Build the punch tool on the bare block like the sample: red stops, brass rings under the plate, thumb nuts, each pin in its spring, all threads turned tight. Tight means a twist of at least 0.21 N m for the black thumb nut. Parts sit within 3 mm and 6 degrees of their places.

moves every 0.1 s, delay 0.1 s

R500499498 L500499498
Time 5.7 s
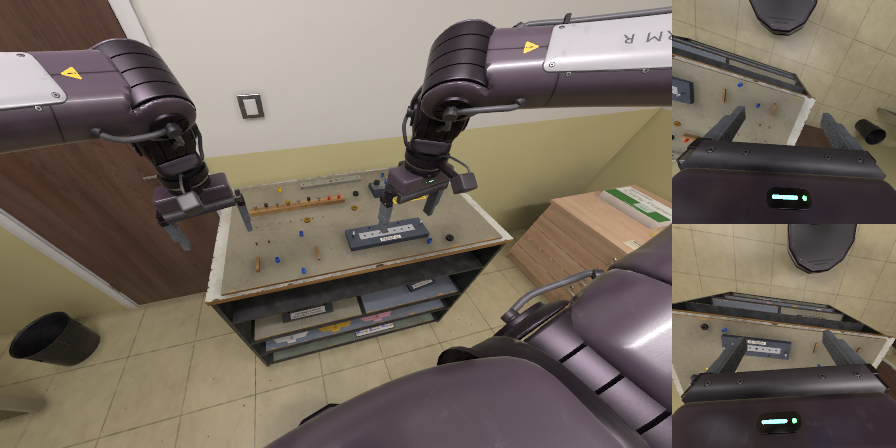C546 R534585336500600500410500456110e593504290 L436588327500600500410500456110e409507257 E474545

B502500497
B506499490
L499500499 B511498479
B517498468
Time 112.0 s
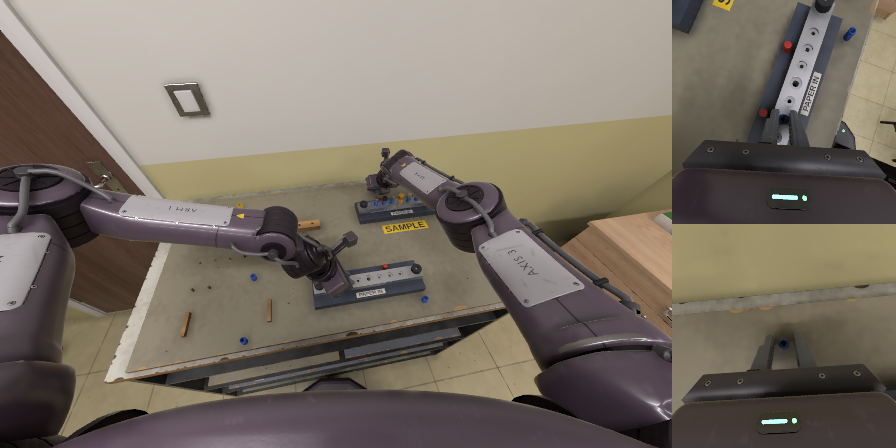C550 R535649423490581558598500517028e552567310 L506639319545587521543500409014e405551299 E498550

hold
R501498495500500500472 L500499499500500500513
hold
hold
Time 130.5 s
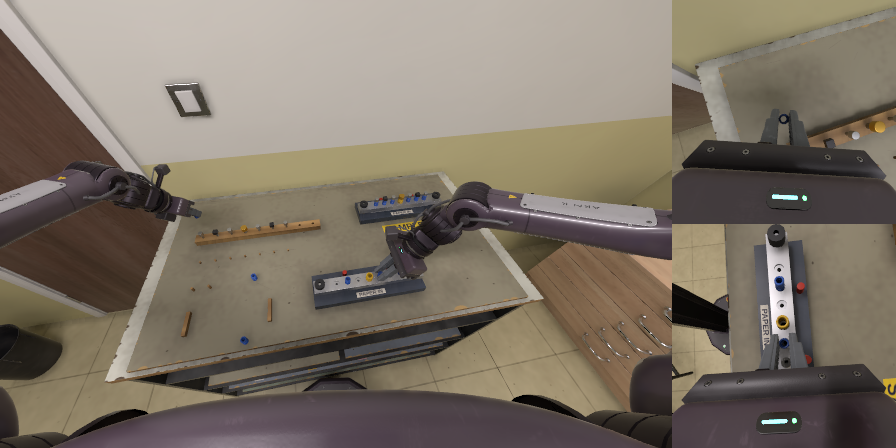C550 R525639322451586491482500598013e613549282 L384635375511587549597501476014e375550269 E498550

L557491471500512500500e496494490
L557492471499512499500
L557493471499513499500
L557493471500513500500
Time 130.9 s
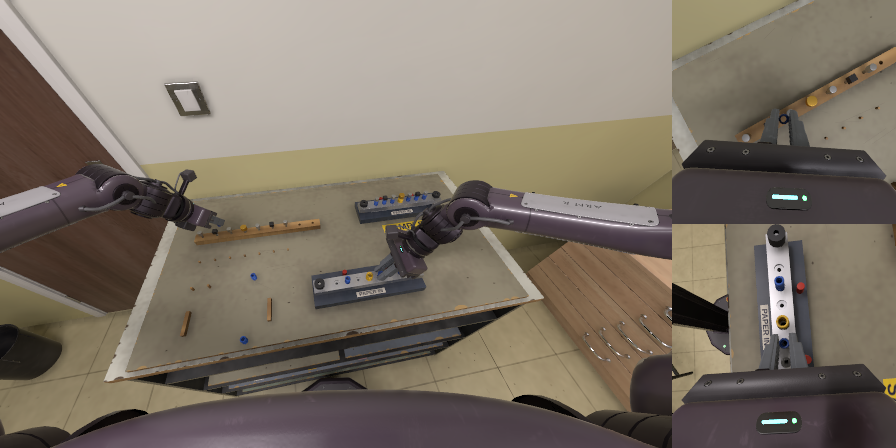C550 R525638322450586491482500598013e613549282 L409631362521587546591500458014e372547263 E498550

L557495471500513500500
L557496471500513500500
L557497471499513500500e506495514
L556497471499513500500e508494517
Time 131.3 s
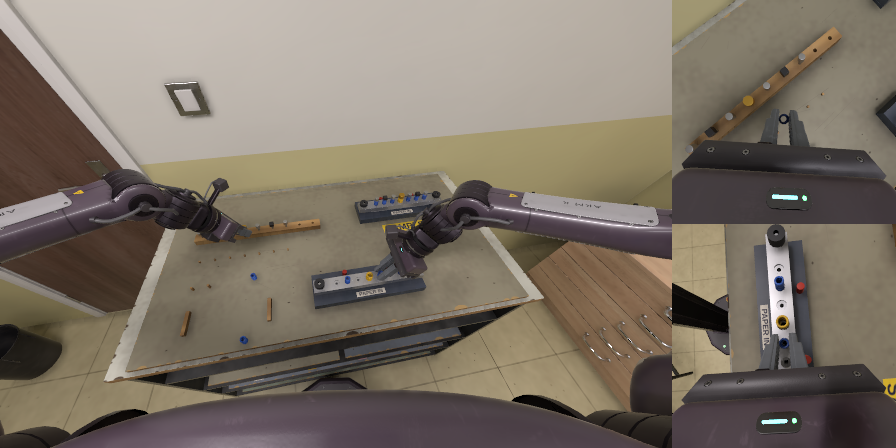C550 R525638322450586491482500598013e613549282 L435629350529587541581501441014e372547263 E498550

L556497471500512499500e511496520
L557498470500512500500
L557498471500513500500
L556501471500513500500
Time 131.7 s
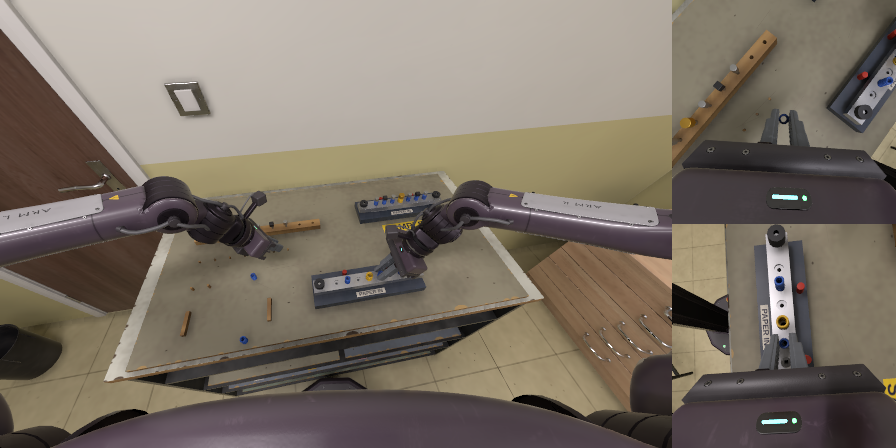C550 R525638322450586491482500598013e613549282 L460628337536587534568501427014e377545272 E498550

L556502471500513499500
L555503471500513499500
L548505474500511500500e531500531
L540508478500509500500e529500526
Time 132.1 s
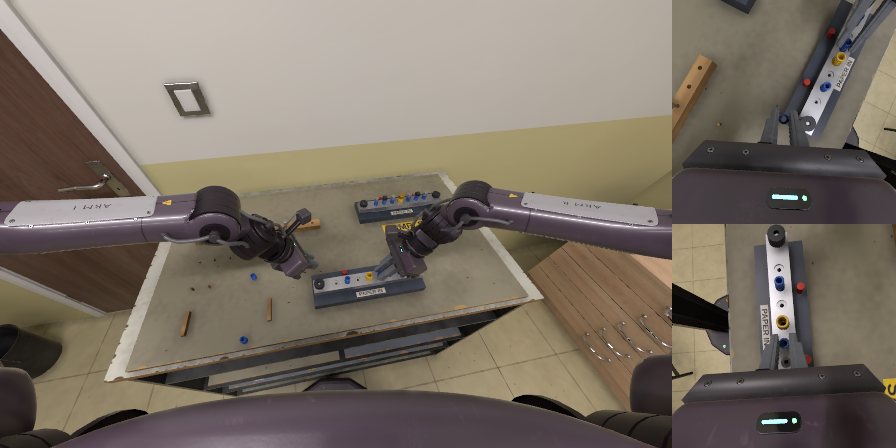C550 R525638322450586491482500598013e613549282 L485629325542587526552500414014e387546286 E498550

L528511485500506500500e523506519
L516512491500503499500
L506509496
L500505498
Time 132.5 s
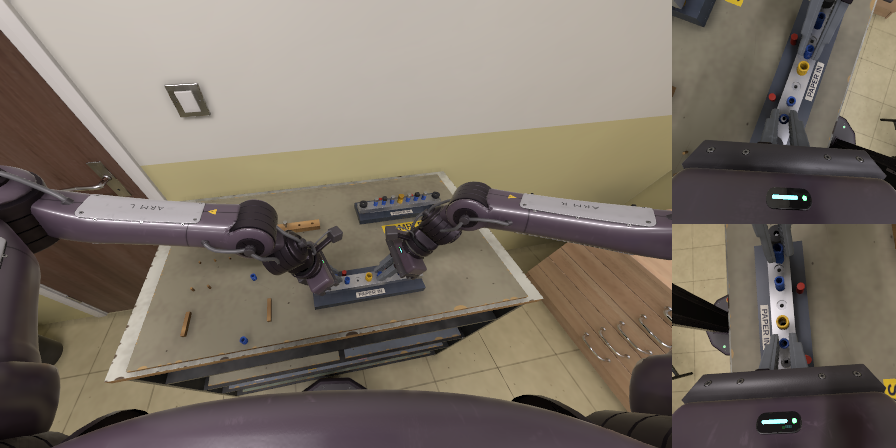C550 R525639322450586491482500598013e612550282 L498634318545587521543500410014e397548294 E498550

L499502499
hold
hold
hold
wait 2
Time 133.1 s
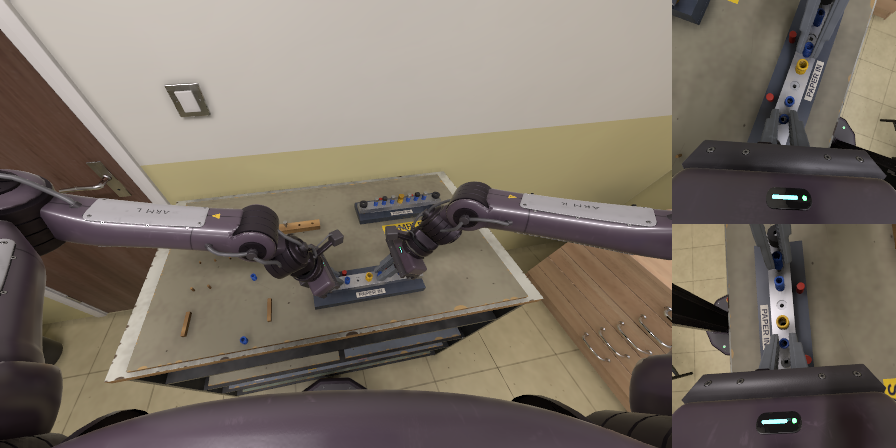C550 R525639322450586491482500598013e613550282 L498636318545587521543500410014e397549294 E498550

L499499500
L498500500
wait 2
L500499499
hold
L501501498
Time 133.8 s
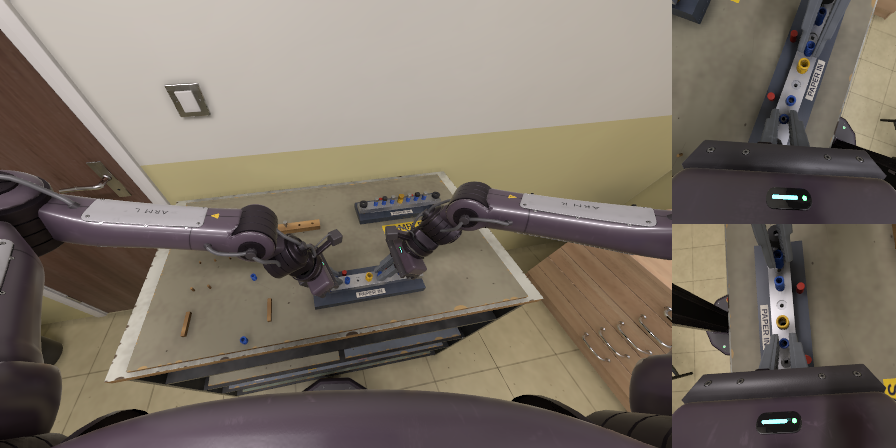C550 R525639322450586491482500598013e613550282 L498636318545587521543500410014e397549294 E498550

L501503498
L500505499
L500505499
L500503499
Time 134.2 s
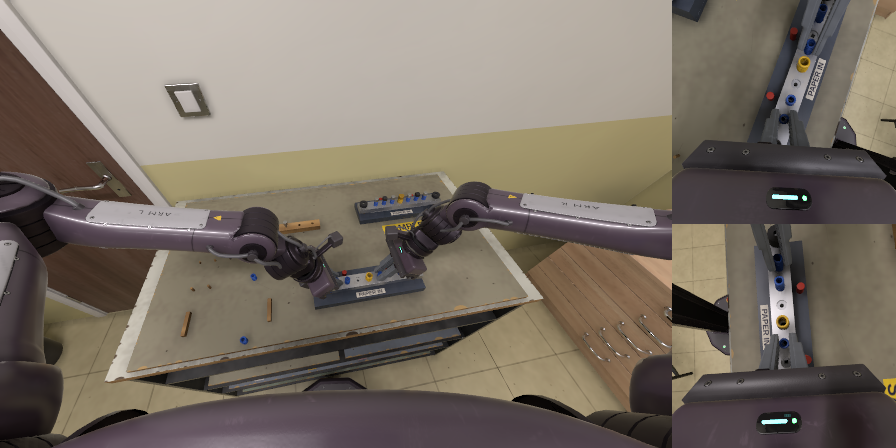C550 R525639322450586491482500598013e613550282 L498638318545587521543500410014e397550294 E498550

L500501499
hold
hold
R501500499501500500513 L500499499500500501513
hold
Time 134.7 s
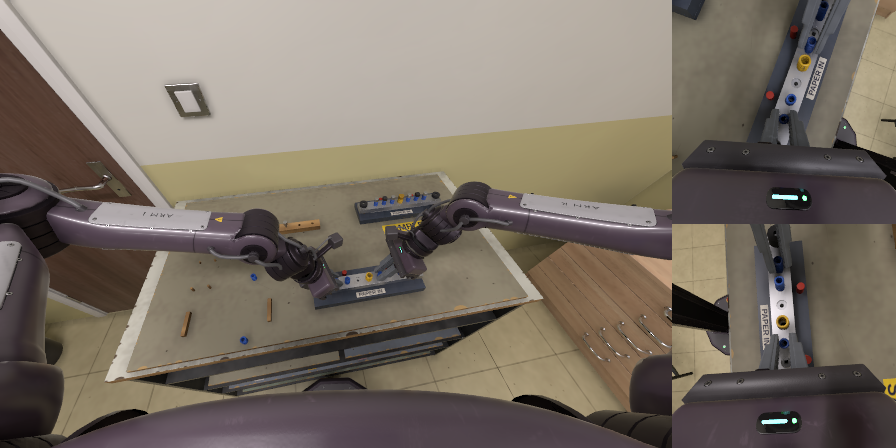C550 R525639322450586491482500598013e613550282 L498639318545587521543500410014e397551295 E498550

R501500499500500499500
hold
hold
hold
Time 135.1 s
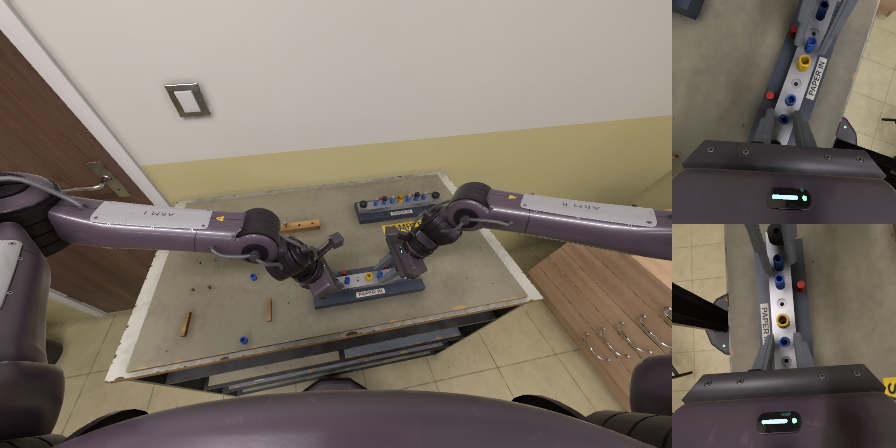C550 R525639322451587491482500598026e612550282 L498639318544587521543500410027e397551295 E498550

R498498499 L499498498
L498489499
R499497499 L493479502500498499500
R498489498 L477480510500492500500
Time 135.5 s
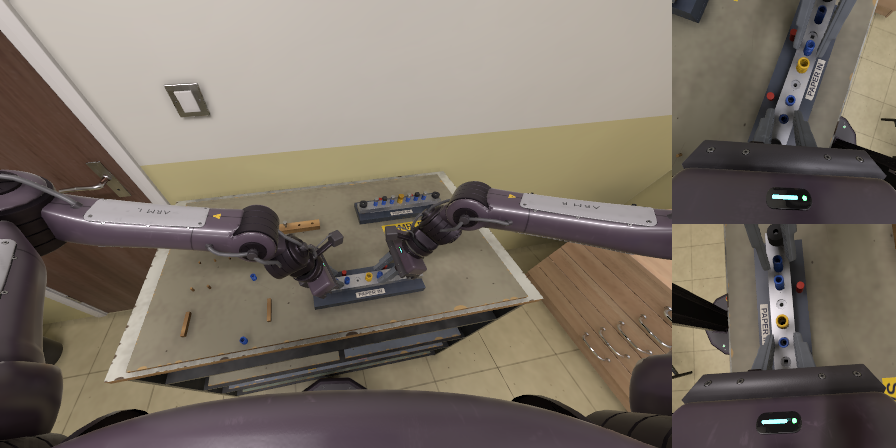C550 R525639322451587491482500598026e612549282 L497635318544587521543500410027e397550294 E498550

R493480495 L460487517500485500500
R476482488500502500500 L449492522500481500500e470496472
R458488482500504500500 L444495524500479500500e471496469
R448494477500504500500 L443497526501479500500e475498470
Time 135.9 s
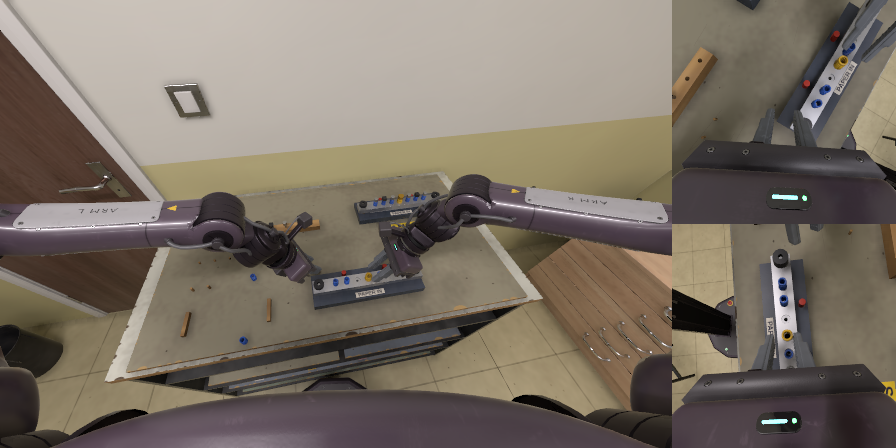C550 R518632319450586492484500599026e612548283 L479630326538587531563500423027e386547285 E498550

R445498476500505500500 L443498526500479500500
R445500475500505500500 L444499526500479500500
R445501474500505500500 L444500525500479501500
R445502474500505500500 L444501525500479501500
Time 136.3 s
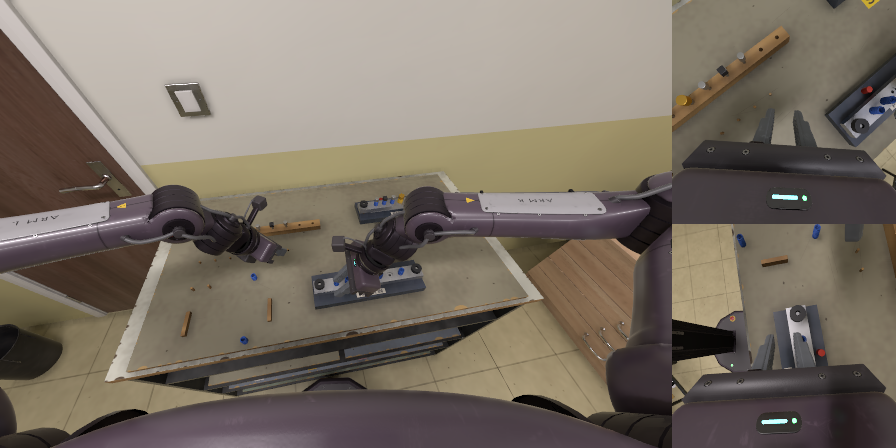C550 R494631308450587496492500600026e601549295 L454629338527587542585500447027e376547271 E498550

R445504474500505500500 L445501525501478500500
R445505475501505501500 L445502524501479500500e495500490
R446506474501505501500 L444503525500479501500e498499496
R446507474500505500500 L445503525500479501500e500501502
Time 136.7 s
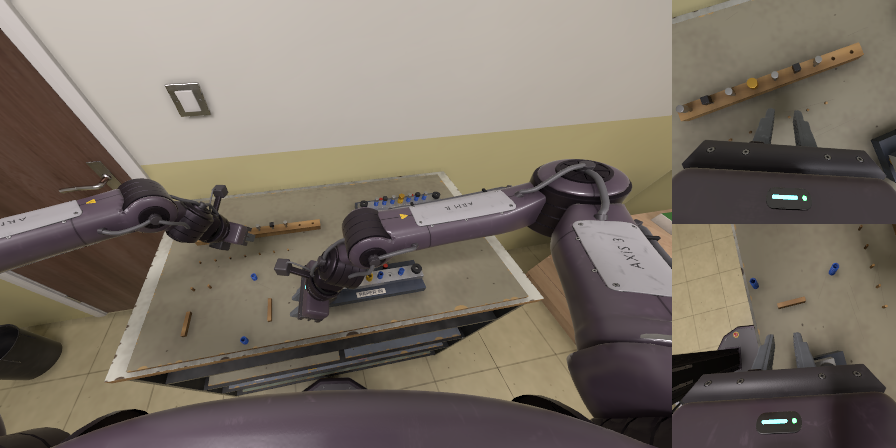C550 R469634297450587500499500600026e579554308 L429631350511587549597500478027e372548264 E498550

R448509475500505500500 L447506523500479500500e502500505
R454511478500504501500 L453506521501481500500e502503506
R462511482500503501500 L461505518501485501500e503504508
R474511486500502500500 L473507512500489501500e504503510
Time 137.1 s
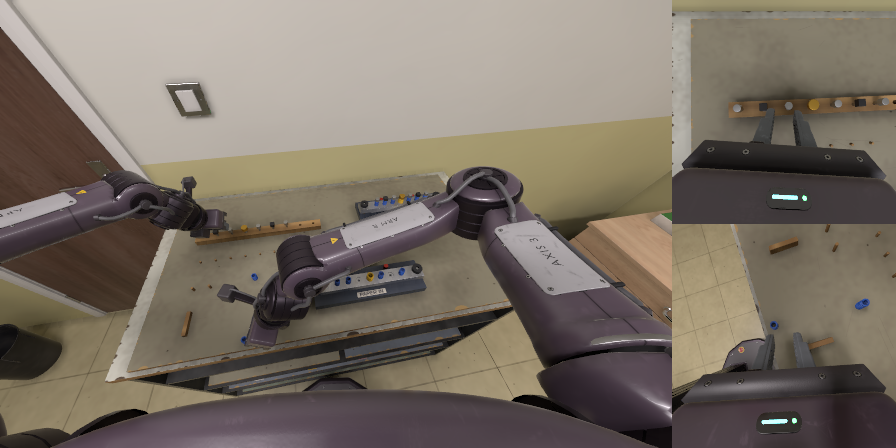C550 R447638287450587503506500600026e553560311 L406634360497587550600500508027e373549264 E498550

R485511491501501500500 L483507507500492501500e504502510
R493508496501501501500 L492505504
R499504498 L497503501501499500500
R501502498
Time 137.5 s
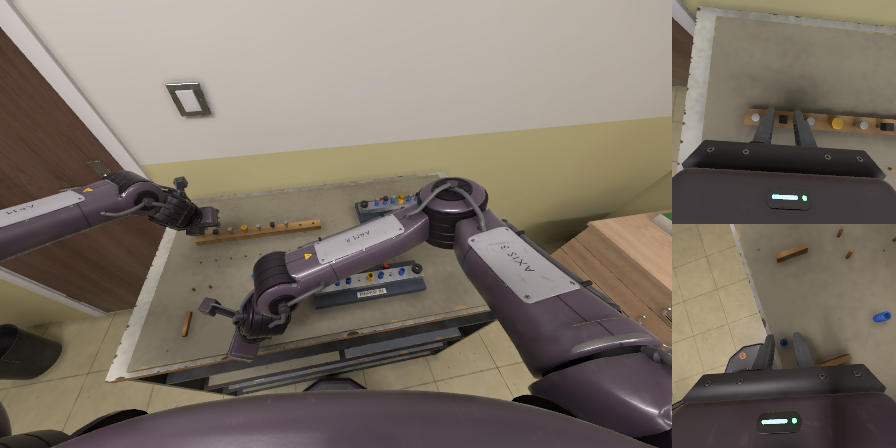C550 R440643284450587505508500600026e542564310 L399637364491587549598500517027e374549266 E498550

hold
hold
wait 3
L502499499
L503498499
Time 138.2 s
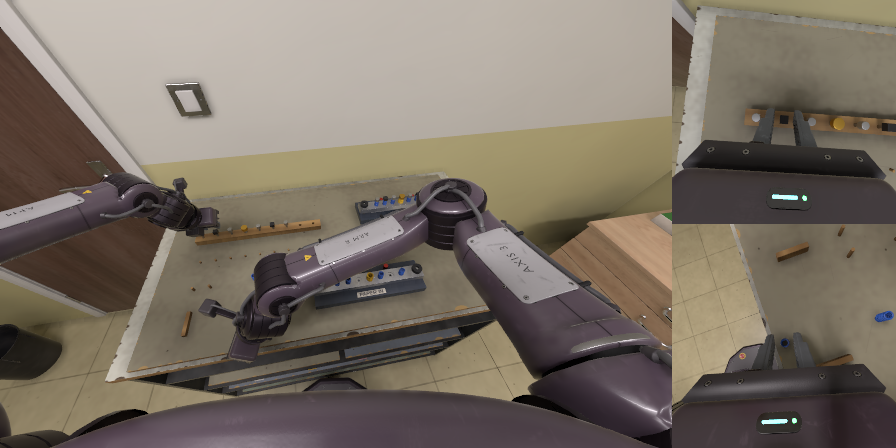C550 R440643284450587504508500600026e542564310 L399637363491587549598500517027e374549266 E498550

hold
hold
hold
R501505500 L501505499
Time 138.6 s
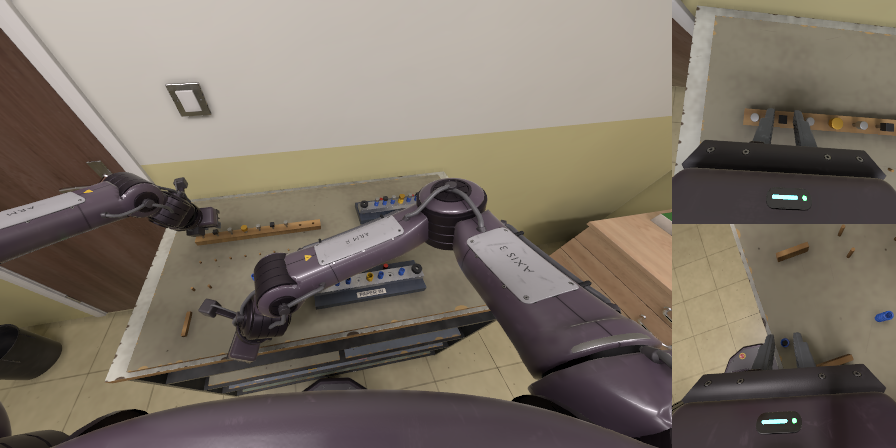C550 R440643284450586504508500600026e542564310 L399637364491586549598500517027e374549266 E498550

R500511500 L501510500
R500512499 L501511500
R501510499500500500500 L501508499
R501507499 L501505499
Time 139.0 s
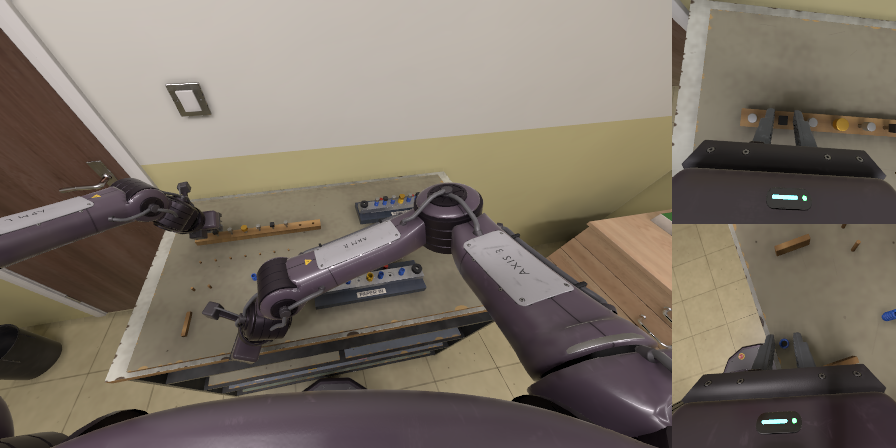C550 R440648284450587504508500600026e542566309 L399641364491587549598500517027e374550267 E498550

R501503499 L501503498
R501501499 L501501498
hold
hold
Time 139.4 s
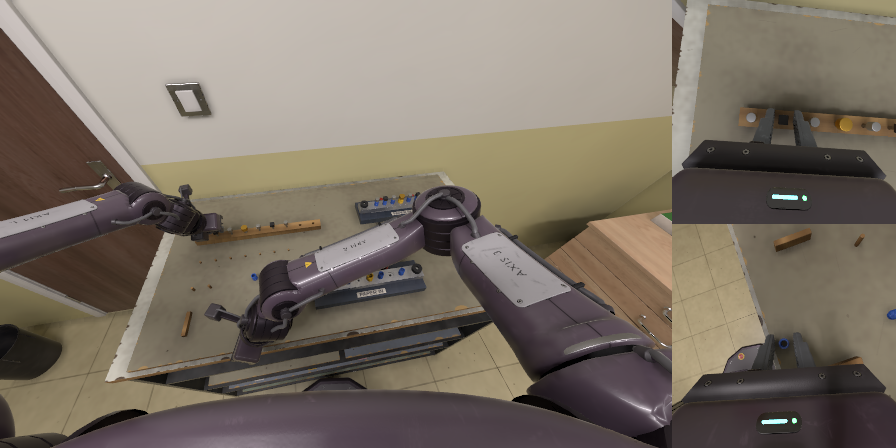C550 R440649284450587504508500600026e542568309 L399643364491587549598500517027e375551268 E498550

R501499499500500500473 L501499499500500500473
hold
hold
L501498499
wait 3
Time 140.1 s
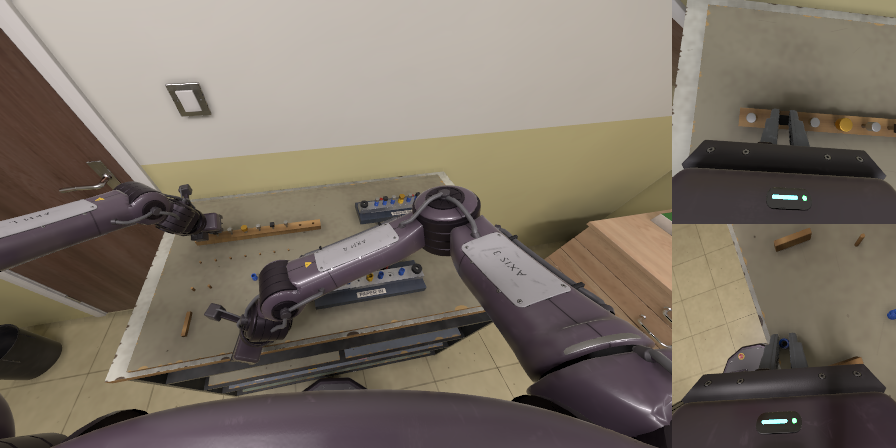C550 R440649284450587504508500600013e541568309 L399643364491587549598500517013e375551268 E498550

hold
R501497499 L501497499
R502488499 L501487499
R505477501 L503475498500501500500
R519472506 L512466494500504500500
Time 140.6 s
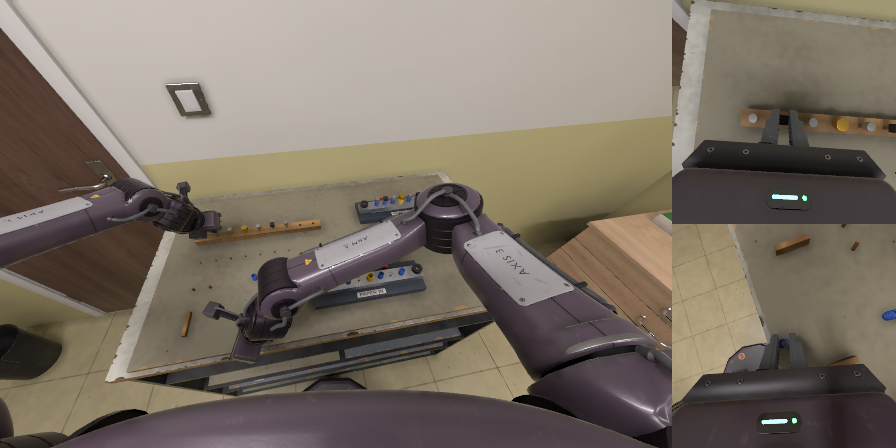C550 R441646284450587504508500600013e542566309 L399639364492586549599500517013e374551267 E498550

R534472512 L523463490500509501500
R546476518 L539470484500516501500
R553480521e557480499 L552480479499521500500e499493497
R555483522 L557486476499523500500e501493501
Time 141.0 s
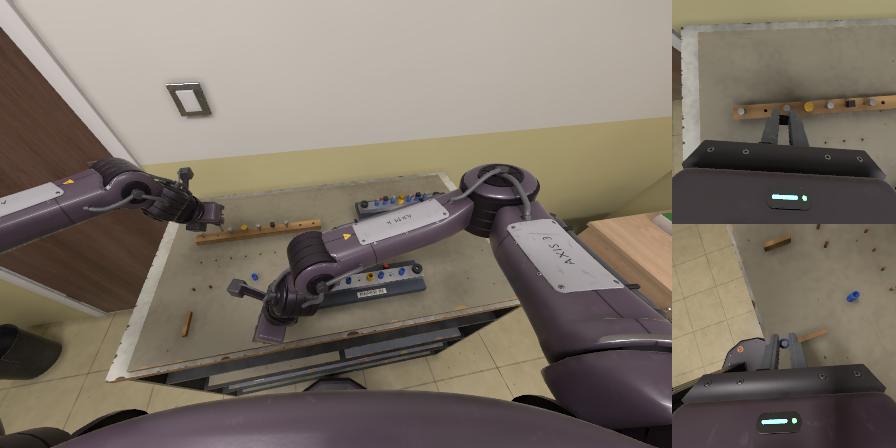C550 R456634291450587505508500600013e557559312 L412626358500587550600501499013e373547263 E498550

R555486522 L558489476500524500500e502496504
R555489523 L558492475500524499500e504497508
R556491523 L558493475500524499500e506497512
R556493522 L558494475500524500500e508497516
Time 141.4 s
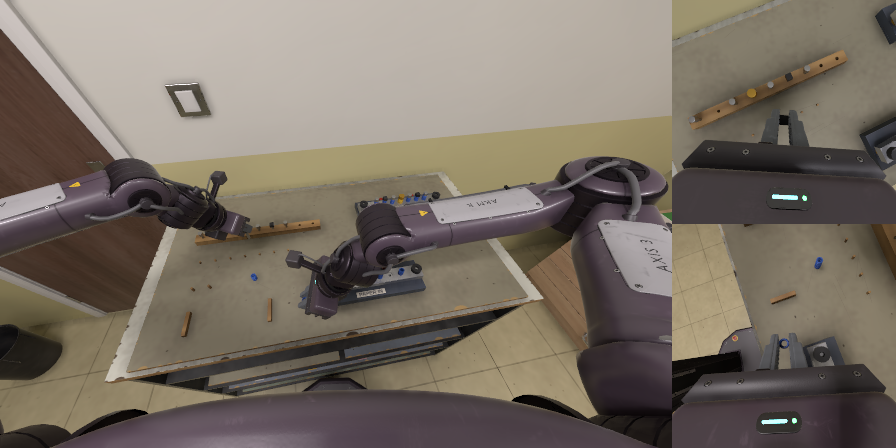C550 R480629302450586504508500600013e584552305 L437621348518587546593500463013e373545264 E498550

R556494523 L558495475500524500500e512495521
R557495523 L558496474500524499500e515494523
R557497523 L558497475500524499500
R556501523 L558498475500525500500
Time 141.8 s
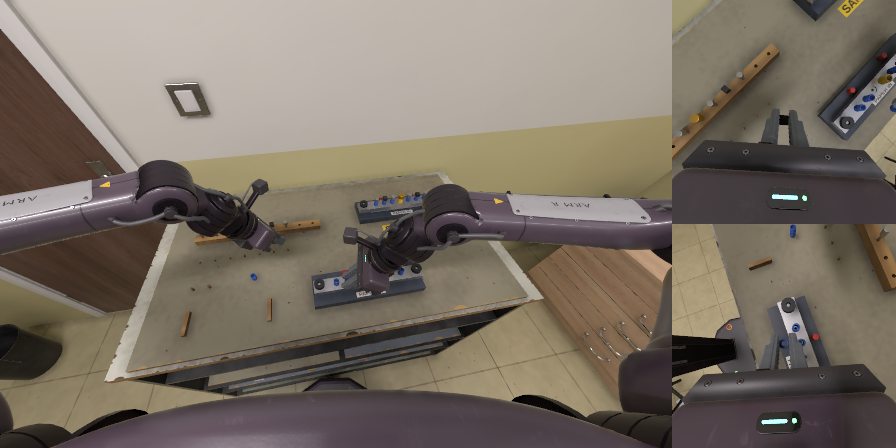C550 R505626312450586504508500600013e607548289 L463619337534587537573500431013e377542272 E498550

R554505522 L558499474500525500500
R548510520 L557500475500524499500
R538515515 L555501475500523499500
R523517509 L549502478500521500500e533496529
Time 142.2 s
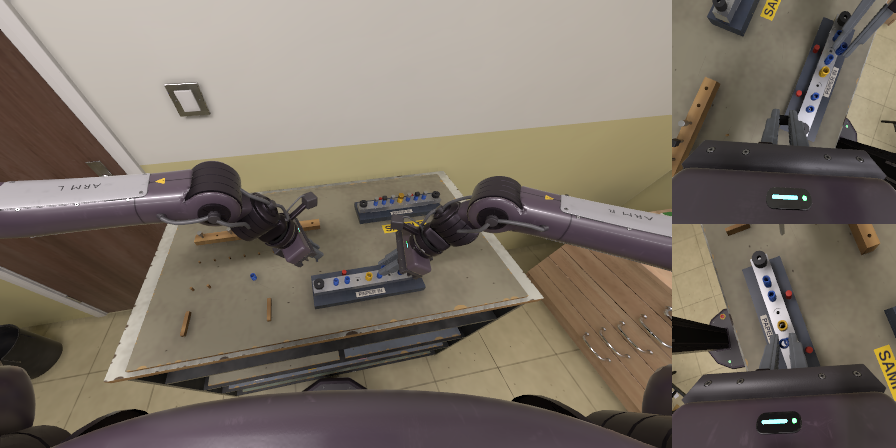C550 R527629322450586504508500600013e618550274 L488619327545587521542500409013e387541285 E498550

R511516504 L541505481500518500500
R504511501 L528507486500512499500
R499506499 L516508491500507499500
L506507495
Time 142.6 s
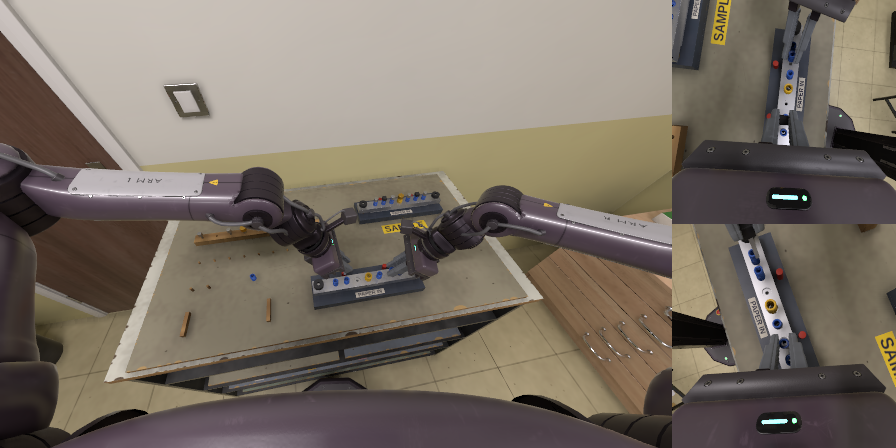C550 R532636324450586504508500600013e619552272 L505622319549587510520500402013e399541296 E498550

L500505498500501500500
hold
L499500499
R500500499
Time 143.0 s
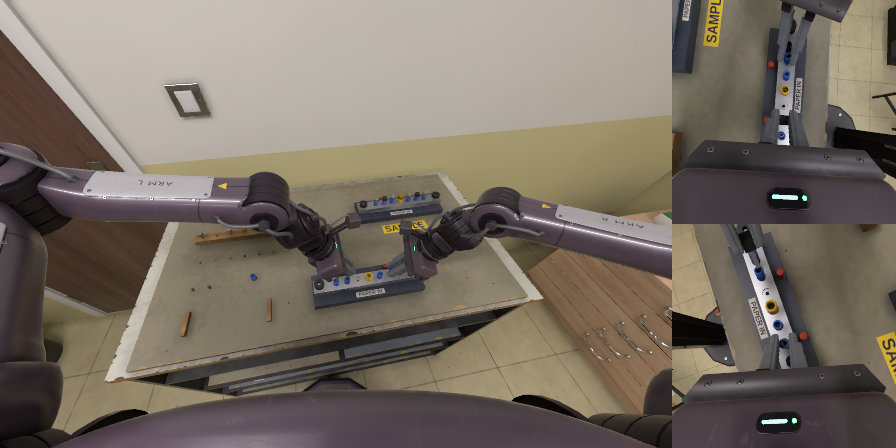C550 R532636324450587504508500600013e619552272 L506624319549587509518500402013e402543297 E498550

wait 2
R499499499
L498499499
R498498499 L497499499
R497498499 L497500499
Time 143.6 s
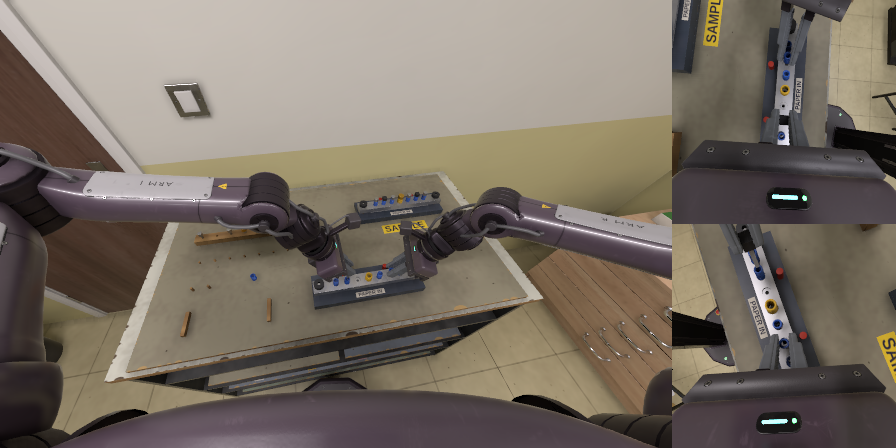C550 R532636324450587504508500600013e619552272 L506625319549587509518500402013e401543297 E498550

R498499499
hold
L499499499
hold
R500502499 L500502499
